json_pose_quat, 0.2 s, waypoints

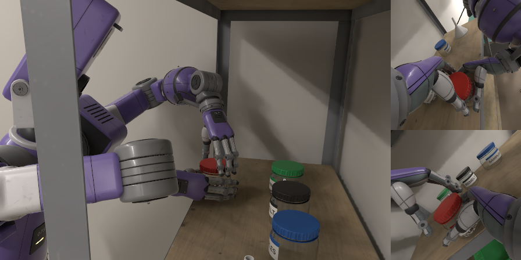R 417 225 42, 52 83 -20, 85 -53 0, 96, tips 15 -13 123, 21 106 124, 4 106 125, -13 107 122. L 410 221 84, 0 0 -100, -55 84 0, 96, tips 15 12 123, 21 -105 124, 4 -106 126, -13 -106 122. Camera 531 -575 386, -20 94 -26, 98 22 2
{"right": {"position": [0.417, 0.225, 0.042], "rotation": [0.307, -0.679, -0.375, -0.552], "gripper": 0.096, "thumb": [0.015, -0.013, 0.123], "index": [0.021, 0.106, 0.124], "middle": [0.004, 0.106, 0.125], "ring": [-0.013, 0.107, 0.122]}, "left": {"position": [0.410, 0.221, 0.084], "rotation": [0.001, 0.284, -0.959, 0.000], "gripper": 0.096, "thumb": [0.015, 0.012, 0.123], "index": [0.021, -0.105, 0.124], "middle": [0.004, -0.106, 0.126], "ring": [-0.013, -0.106, 0.122]}}

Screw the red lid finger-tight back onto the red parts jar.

{"right": {"position": [0.416, 0.221, 0.044], "rotation": [0.306, -0.680, -0.378, -0.549], "thumb": [0.015, -0.012, 0.123], "index": [0.021, 0.107, 0.124], "ring": [-0.013, 0.107, 0.121]}, "left": {"position": [0.410, 0.221, 0.088], "rotation": [0.001, 0.290, -0.957, 0.000], "index": [0.021, -0.106, 0.125], "middle": [0.004, -0.107, 0.126]}}
